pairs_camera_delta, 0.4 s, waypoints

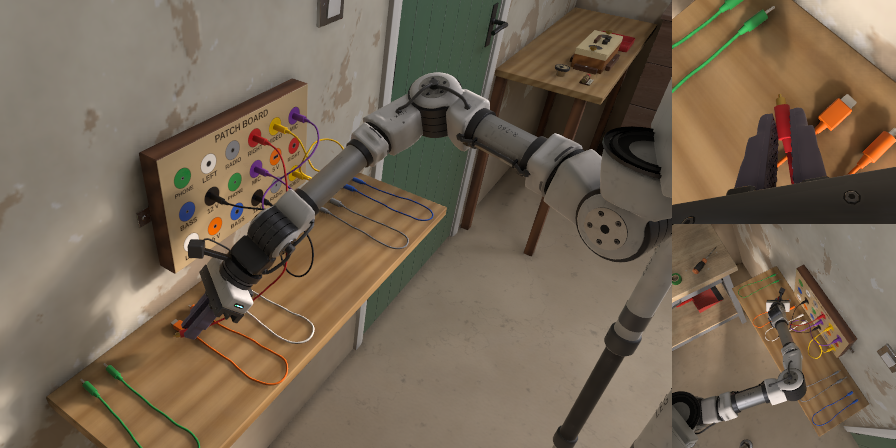R -247 177 945, -65 73 21, -41 -57 71, 12. Base. Camera 1608, 5 -79 -61

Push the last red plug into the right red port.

position x=+32 y=-75 z=-62 rotation rx=-1.3 ry=+19.3 rz=+14.8 grip=-12 | base forward=+0 left=+0 turn_left=+0.0
